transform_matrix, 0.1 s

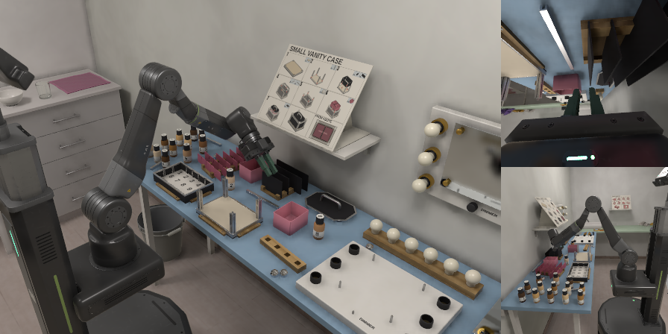R 597 -198 109, -2 -75 -66, 100 -2 0, 18. Base. Camera -386 -1127 908, 60 63 -50, 73 -69 0
matrix: 0.010 1.000 -0.018 0.597 0.658 -0.020 -0.753 -0.198 -0.753 -0.005 -0.658 0.109; gripper: 0.018
base: 0.000 0.000 0.000

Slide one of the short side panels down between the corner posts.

matrix: 0.009 1.000 -0.014 0.599 0.657 -0.016 -0.754 -0.200 -0.754 -0.002 -0.657 0.107
